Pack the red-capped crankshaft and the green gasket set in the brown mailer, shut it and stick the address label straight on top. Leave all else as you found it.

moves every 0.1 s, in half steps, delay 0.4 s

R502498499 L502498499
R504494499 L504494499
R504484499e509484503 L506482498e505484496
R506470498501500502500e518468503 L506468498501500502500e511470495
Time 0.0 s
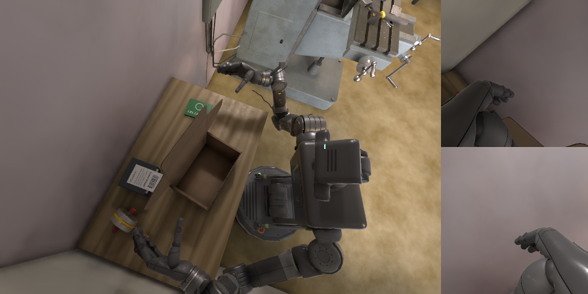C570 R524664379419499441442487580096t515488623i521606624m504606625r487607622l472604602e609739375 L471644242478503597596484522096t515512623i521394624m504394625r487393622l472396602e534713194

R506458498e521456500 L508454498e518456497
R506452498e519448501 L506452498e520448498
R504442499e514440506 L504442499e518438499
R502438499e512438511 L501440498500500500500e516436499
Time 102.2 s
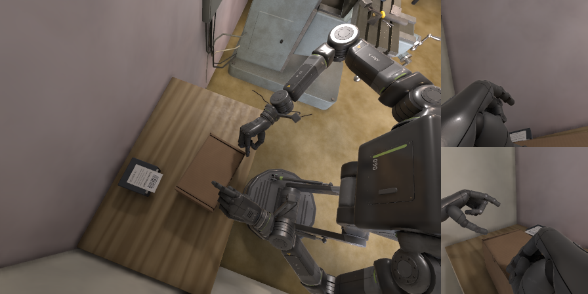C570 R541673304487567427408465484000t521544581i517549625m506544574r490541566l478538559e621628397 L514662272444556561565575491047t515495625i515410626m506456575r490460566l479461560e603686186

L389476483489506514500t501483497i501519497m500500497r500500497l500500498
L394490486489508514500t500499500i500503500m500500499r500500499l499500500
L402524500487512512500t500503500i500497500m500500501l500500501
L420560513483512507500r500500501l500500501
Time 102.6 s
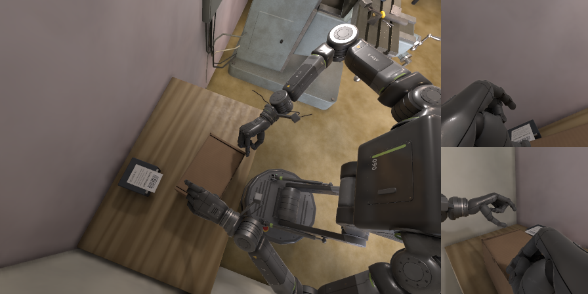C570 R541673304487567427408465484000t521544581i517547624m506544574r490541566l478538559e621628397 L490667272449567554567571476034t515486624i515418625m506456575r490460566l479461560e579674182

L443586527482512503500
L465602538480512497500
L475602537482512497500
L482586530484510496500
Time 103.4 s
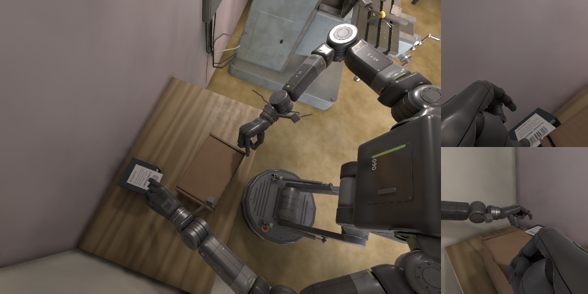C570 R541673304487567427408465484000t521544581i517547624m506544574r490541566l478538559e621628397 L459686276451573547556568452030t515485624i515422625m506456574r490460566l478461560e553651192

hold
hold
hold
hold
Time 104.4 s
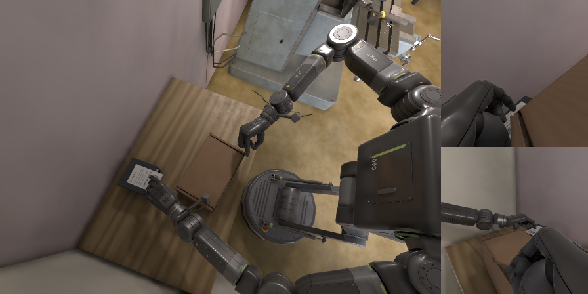C570 R541673304487567427408465484000t521544581i517547624m506544574r490541566l478538559e621628397 L457695279454577545555564447030t515485624i515422625m506456574r490460566l478461560e549649199

L495498506500502500500t500496500i500503500
L490500509t500494500i500505500
L486502515
L486502515t500496500i500504500
L489498512t500497500i500504500
L493494506t500497500
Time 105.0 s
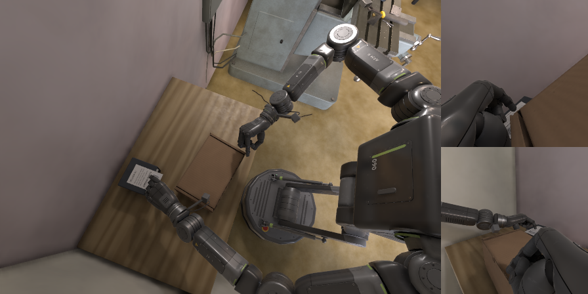C570 R541673304487567427408465484000t521544581i517547624m506544574r490541566l478538559e621628397 L456696280454577545555564447028t515483624i515423625m506456574r490460566l478461560e549648200

L500494500t500497500i500504500
L502492499t500496500i500504500
L503492497
L503492497t500496500i500504500
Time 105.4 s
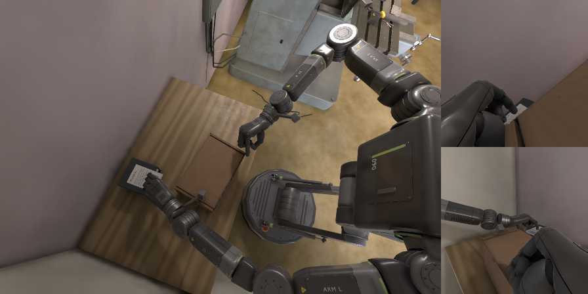C570 R541673304487567427408465484000t521544581i517547624m506544574r490541566l478538559e621628397 L453696282454577545555564446020t515478624i516428625m506456574r490460566l478461560e547646206

L503492497t500496500i499504500
L504492499
L503492497t500496500i500504500
L505492496t500496500i501504500
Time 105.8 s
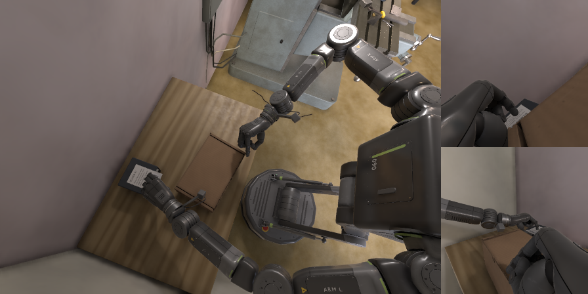C570 R541673304487567427408465484000t521544581i517547624m506544574r490541566l478538559e621628397 L453695282454577545555564447015t515474624i516432625m506456574r490460566l478461560e547646206

L506492498i501505500
L504492499t500496500i500504500
Lt500496500i500504500
Lt500496500i500504500
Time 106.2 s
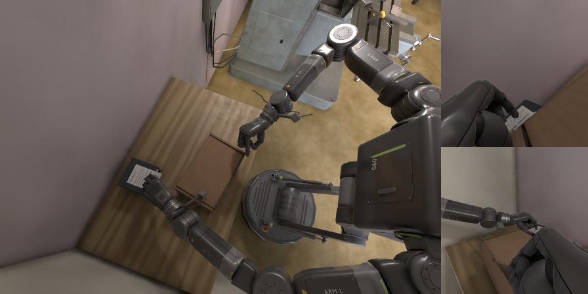C570 R541673304487567427408465484000t521544581i517547624m506544574r490541566l478538559e621628397 L453694282454577545555564447008t515470624i515436625m506456574r490460566l478461560e547646205

Lt499496500i500505500
Lt499496500i500505500
Lt500496500i501505500
Lt500496500i500505500
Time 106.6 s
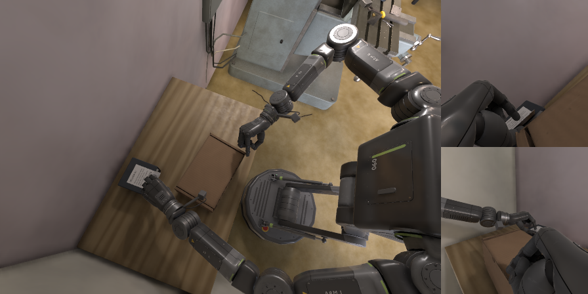C570 R541673304487567427408465484000t521544581i517547624m506544574r490541566l478538559e621628397 L454693282454577545555564447001t515465624i516441625m506456574r490460566l478461560e547645204

Lt500495500i500502500
Lt501497498i501504498m500500499
Lt501492497i502508497m500500497r500499498l501500498
R498498499501500502500 L508484498t501489495i502512495r500500497
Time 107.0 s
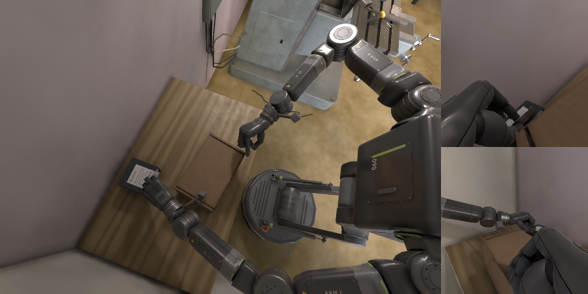C570 R541673304487567427408465484000t521544581i517547624m506544574r490541566l478538559e621628397 L454693282454577545555564447000t515462624i516446626m506456574r490460566l478461560e547645204

R491498498504500505500 L515460493i501509496m500500497l501499497
R487496498505498509500 L522434489t501487495i501508496m500500497r500500497
R482496497508498512500 L526416484t501488496i501505497m500500497r500500497l501500497
R476494497508498514500 L531408486m500500497l500500498
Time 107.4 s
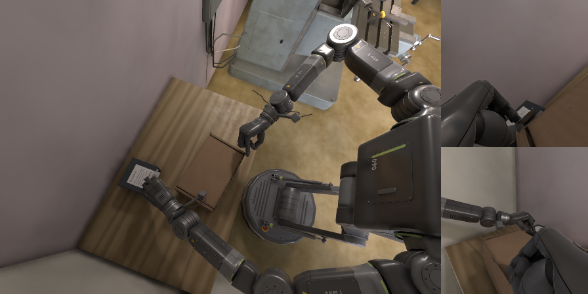C570 R541673304487567427408465484000t521544581i517547624m506544574r490541566l478538559e621628397 L453693282454577545555564447000t515462625i517450625m506456573r490460565l479461559e547645204

R468494497510498518500 L538408493m500500497r500500497l500500498
R456492499513498523500 L545428512504502501500m500500497l500500498
R448494499517496530500 L552460535509500502500
R440494503520496534500 L562480546514500504500m500500497r500499498l500499498
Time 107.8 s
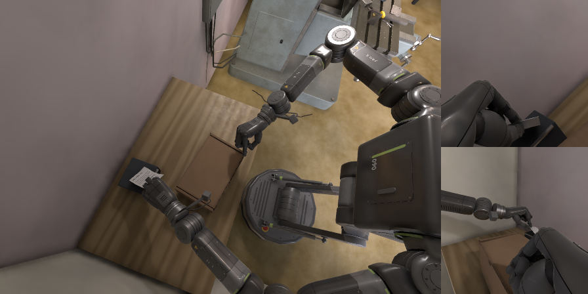C570 R537673304484569429410460481000t521544581i517547624m506544574r490541566l478538559e620629396 L457680279454577545555564447000t515462624i517452625m506456569r490460561l479460555e548642194

R439496514522494533500 L573478541520500504500e540582501
R440496522525492528500 L587470526523502508500e554584492
R443498527526492524500 L604466513526502509500t502488496m500499498r500499498l500499499e572592489
R442496524527490521500 L613470508526500511500e589602496
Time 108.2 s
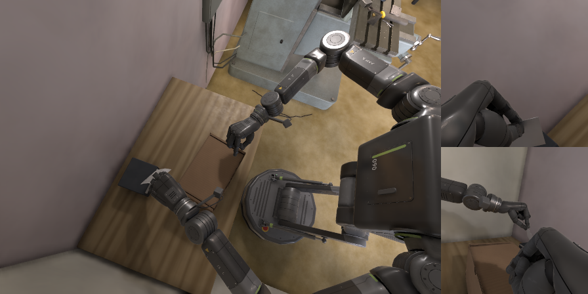C570 R527672304473572436419447474000t521544581i517547624m506544574r490541566l478538559e616632393 L467668283454575548555567449000t515462624i517452625m506456566r490460559l479460553e551642187

R444496521529490521500 L615478507527500513500e598604508
R446494516527490519500 L603488511524500512500i501505498r499498499e596592519
R458496513520494513500 L582492509519500509500
R475496506513496509500 L552494507512500507500
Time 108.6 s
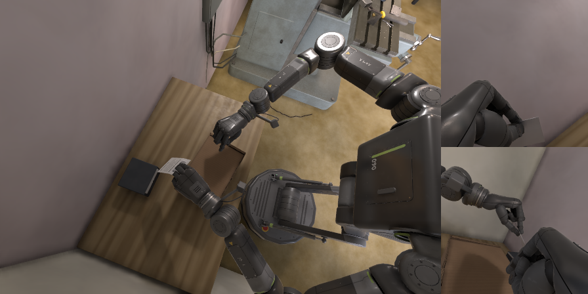C570 R513673310462577448433439458000t521544581i517547624m506544574r490541566l478538559e608630388 L487661288450562560550578462000t515462624i517452625m506455563r490458556l478459552e566664185

R490496501
L507498502
hold
R502498499
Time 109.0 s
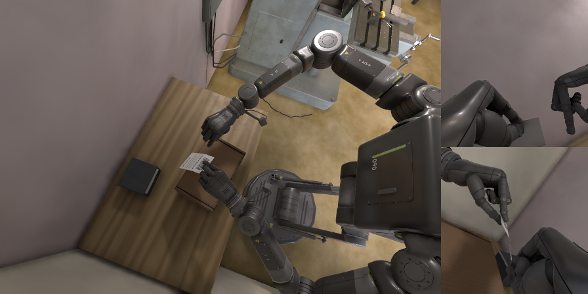C570 R504672312457580457441439446000t521544581i517547624m506544574r490541566l478538559e602626385 L503659290446550567545585473000t515462624i517451625m506455562r490457556l478459551e580677188

hold
hold
R504498501
Lt503487496i501504498
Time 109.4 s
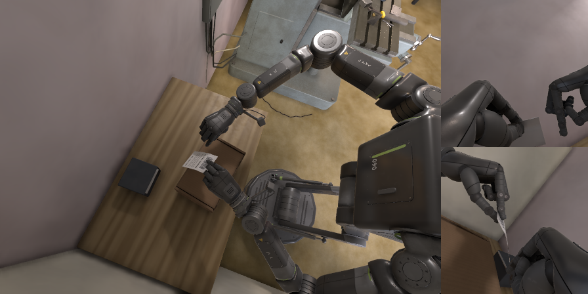C570 R503672312456580458442440445000t521544581i517547624m506544574r490541566l478538559e601625384 L504659290445549568544586474000t515462624i517451625m506455562r490457556l478459551e583680189

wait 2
L504512499500498500500
L506526498
R501498498 L508536498
R500500494 L509534495502500499500
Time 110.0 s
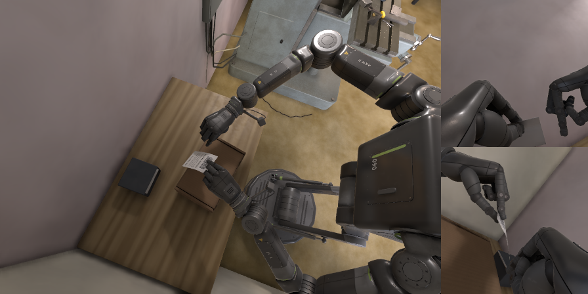C570 R504672313456580458442439445000t521544581i517547624m506544574r490541566l478538559e601625384 L504659290445549568544586473000t515461624i518451625m506455562r490457556l478459551e583680189

R497502489 L512532492
R495504483 L516532491
R494506479 L518530490
R493508477 L518530490
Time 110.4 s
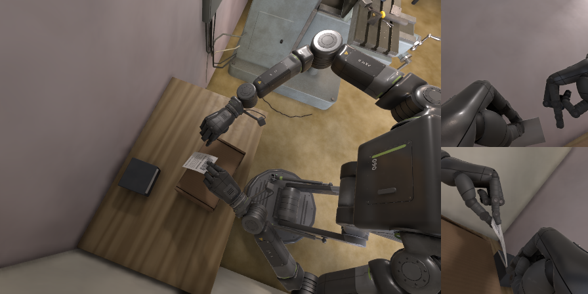C570 R503672313456580458442439445000t521544581i517547624m506544574r490541566l478538559e601625384 L505664290445549567545586474000t515461624i518451625m506455562r490457556l478459551e586682190

R493508477 L518530490
R493506477 L518530490
R495506476 L516528491
R496506478 L515526493
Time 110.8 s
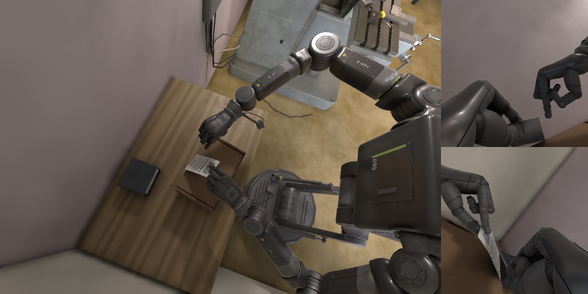C570 R502674309456580458442440445000t521544581i517547624m506544574r490541566l478538559e599627381 L508671288445549568545586475000t515461624i518451625m506455562r490457556l478459551e594685190

R497504484 L511518495
Lt504487495i500504498
R502496499
hold
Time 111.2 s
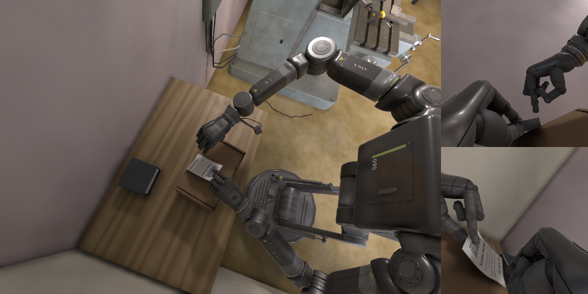C570 R500675305456580458442440445000t521544581i517547624m506544574r490541566l478538559e597628379 L511677286445549568545586475000t515461624i518451625m506455562r490457556l478459551e598687190

hold
R498508494 L502496501500498500500
R497518489 L503496503500496500500
R495524485 L505496503500496500500
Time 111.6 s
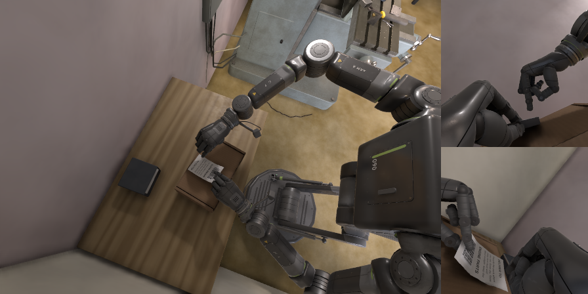C570 R500676303456580458442440445000t521544581i517547624m506544574r490541566l478538559e596629377 L512679286445549568545586475000t515461624i517451625m506455562r490457556l478459551e601687190

R494524487 L505496503498496501500
R497522490502500499500
R500518494 L502498501500498500500
R501514498
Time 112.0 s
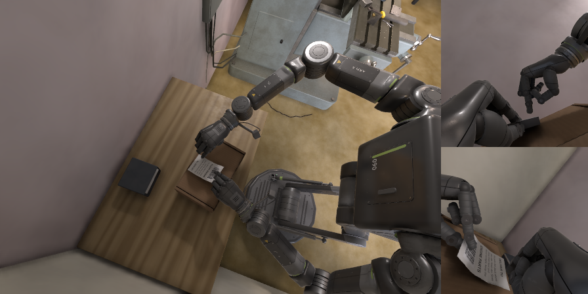C570 R499678302456580458442440445000t521544581i517547624m506544574r490541566l478538559e595631376 L512679286444549567545586475000t515461624i517451625m506455562r490457556l478459551e601688191

R502512499
hold
hold
hold
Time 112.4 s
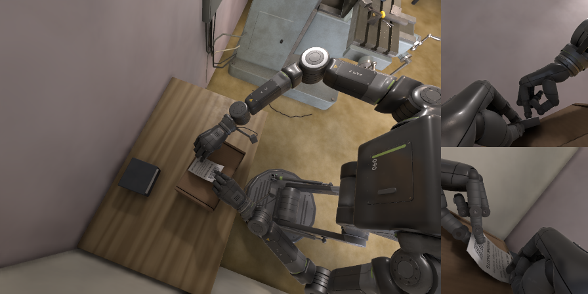C570 R498682300457580459442440445000t521544581i517547624m506544574r490541566l478538559e594634374 L512679286443549566546586475000t515461624i517451625m506455562r490457556l478459551e603689193

R506504498
R513506494
R518506490
R523504487
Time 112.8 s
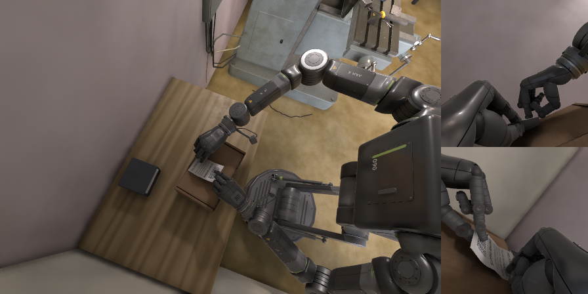C570 R498684300456580459442440445000t521544581i517548624m506544574r490541566l478538559e594635373 L512679286443549566546586476000t515461624i517451625m506455562r490457556l478459551e603689193

R523504487
R523506487499500498500
R520506490
Ri500497499
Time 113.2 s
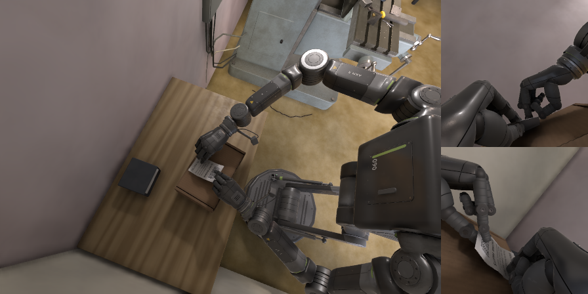C570 R500684299456580459442440445000t521544581i517549625m506544574r490541566l478538559e595636374 L512679286443549566546586476000t515461624i517451625m506455562r490457556l478459551e603689193

hold
Ri501495498
Ri501494498
Lt503490497i501503499
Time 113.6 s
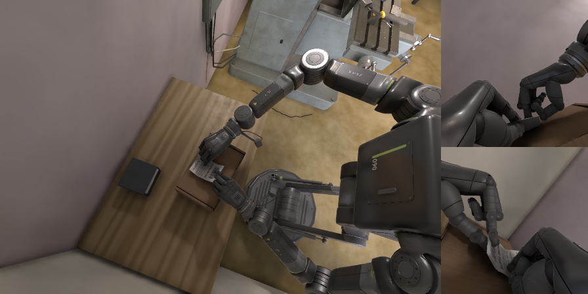C570 R503684297456580459442440445000t521544581i517551626m506544574r490541566l478538559e596637375 L512679286443549566546585476000t515461624i517451625m506455562r490457556l478459551e603689193

L500494500t501496499i500501500
L501492502t500501500i500499500
Ri501495498 L501492502t500501500i499498501
R506506498500500500500 L501492502t500501500
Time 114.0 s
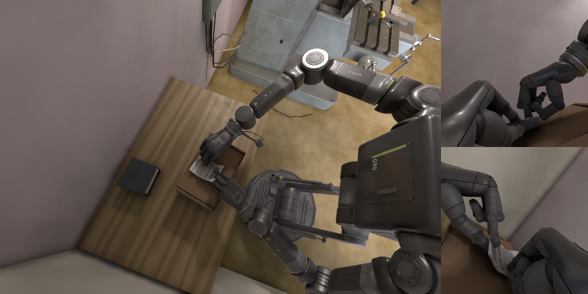C570 R504684297456580459442440445000t521544581i517551625m506544574r490541566l478538559e597637376 L512679286443549566546585476000t515462624i517451625m506455562r490457556l478459551e603689193

L500492500t500501499i499496501
L500492500t500504499i499493501m500501502r500501501l500501501
L500492500t500510499i498486500m500501506r500501502l500501504
L500492500t500515499i498485500m500501507r500502506l500501503
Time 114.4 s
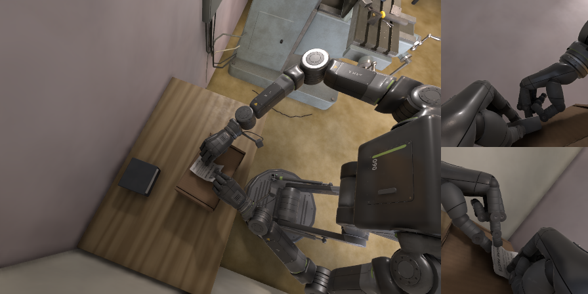C570 R504684297456580459442440445000t521544581i517549625m506544574r490541566l478538559e597637376 L512678287443549566546585476000t515465625i517451625m506455562r490457556l478459551e602689193

L502492499t500513499m500500504r500501504l501501505
L502492499t500509499i500494500m500502504r501503504l501501504
Ri500498499 L500492500m500501504r500501505l501501504
L502492499
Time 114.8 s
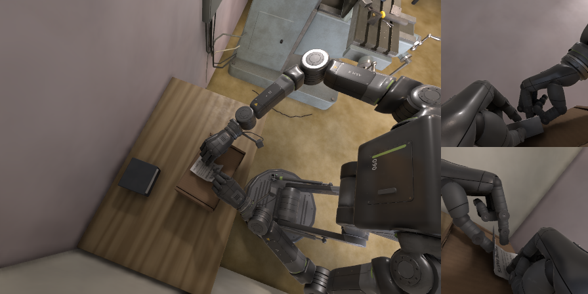C570 R504684297456580458442439445000t521544580i517547624m506544574r490541566l478538559e597637376 L512677287443549566546586476005t515470624i516444626m506456565r490458557l478459552e602688193

L508494493t500499500
R502506501 L517496487t500497500m500499502l500500501
Ri500499499 L522496483t500495500r500500501
L526494482t500495500
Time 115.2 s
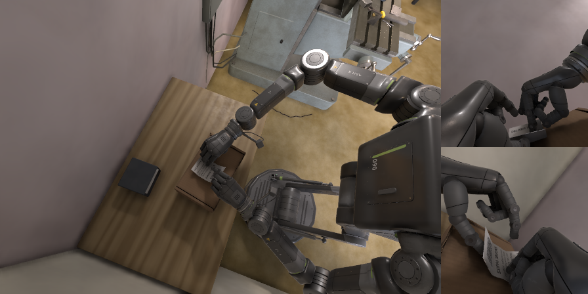C570 R504684297456580458442439445000t521544580i517547624m506544574r490541566l478538559e597637376 L511676287443549566546586476024t515484623i515433626m506458571r490460563l478461558e601688192

L525496480t500495501
Ri500501500 L523494480
L516496489t500497500
Ri499502500 Lt500497500
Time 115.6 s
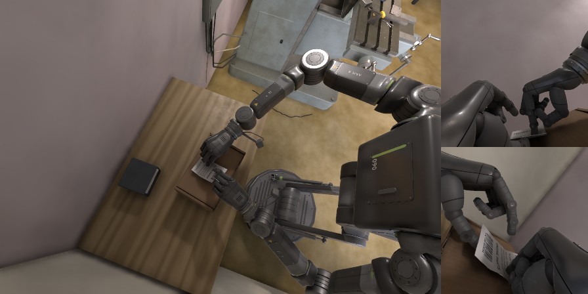C570 R504684297456580458442439445000t521544580i518545624m506544574r490541566l478538559e597637376 L514675285443549566546586476023t515483624i515432626m506457574r490460565l478461559e603688190

L502498499
Ri499503501
hold
Ri499504501 L500500500
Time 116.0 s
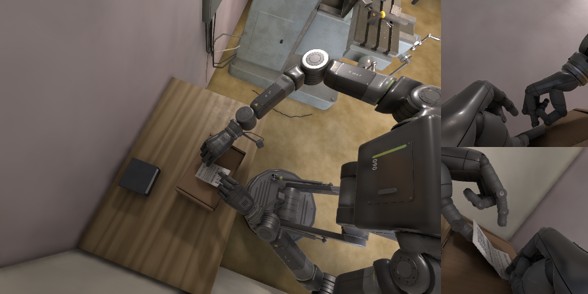C570 R504684296456580458442439445000t521544580i518545624m506544574r490541566l478538559e597637376 L518675282443549566546586476019t515479625i515432626m506457574r490460566l478461560e607688187

Ri499505501 Lt500499500
R499506502 L498502501t500497500
Ri499506501 L498502501
hold
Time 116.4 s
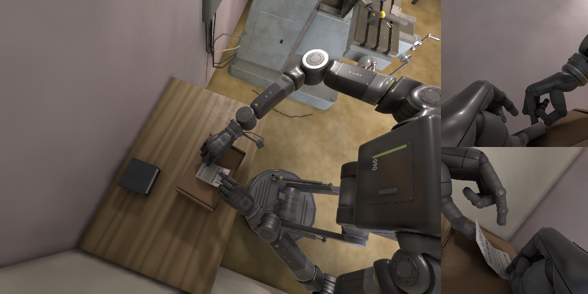C570 R504684296456580458442440445000t521544580i517547624m506544574r490541566l478538559e597637376 L518675282443549566546586476017t515476625i515432626m506457574r490460566l478461560e607688187

Ri498507501
Ri498507501
Ri498507501
Ri498507501 L501496489
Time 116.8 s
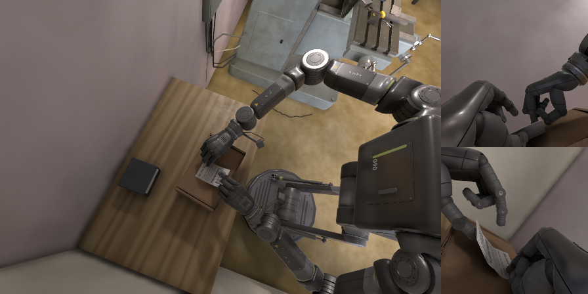C570 R504684296456580458442439445000t521544580i517547624m506544574r490541566l478538559e597637376 L518675282443549566546586476015t515474625i515432626m506457574r490460566l478461560e607688187

L506490471
L513482446500502500500
L517476426500504500500
L518474415
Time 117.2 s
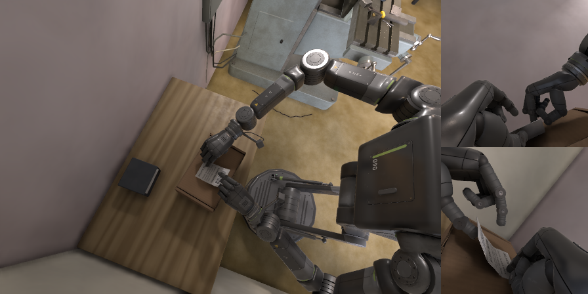C570 R504684297456580458442440445000t521544580i517549625m506544574r490541566l478538559e597637376 L518675282443549566546586476014t515474625i515432626m506457574r490460566l478461560e607688187

L520474413502504499500
L517476426
L514480443500502500500
Ri499505501 L509488466
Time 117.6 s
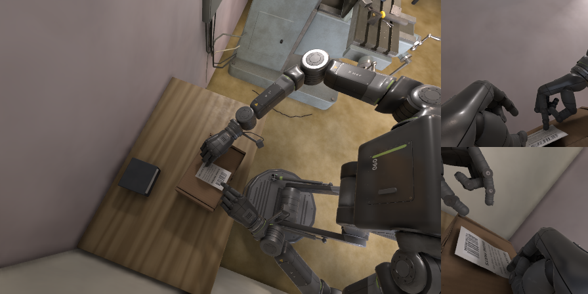C570 R504684297456580458442440445000t521544580i517550625m506544574r490541566l478538559e597637376 L520672270444549567545586475014t515473625i515432626m506457574r490460566l478461560e609683177

hold
hold
hold
hold
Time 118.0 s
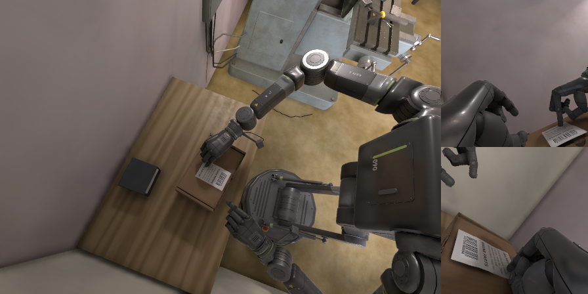C570 R504684296456580458442440445000t521544580i517551625m506544574r490541566l478538559e597638376 L524667256445549568545586474014t515473625i515432626m506457574r490460566l478461560e614674163

R502504499
R515504487
R529504472i499504501
R540504461i499503500
R544504460
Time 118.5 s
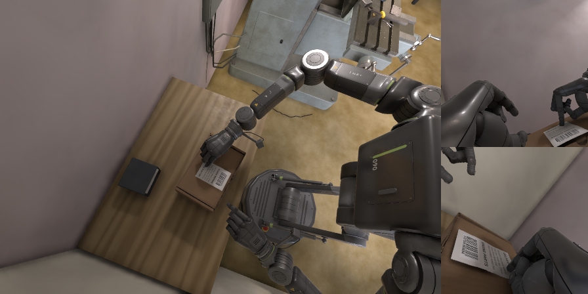C570 R504684296456580458442440445000t521544580i517551625m506544574r490541566l478538559e597638376 L524667255445549568545586475014t515473625i515432626m506457574r490460566l478461560e615673162

R546504459i500501500
R544504458
R534504454i500500499
R519504453
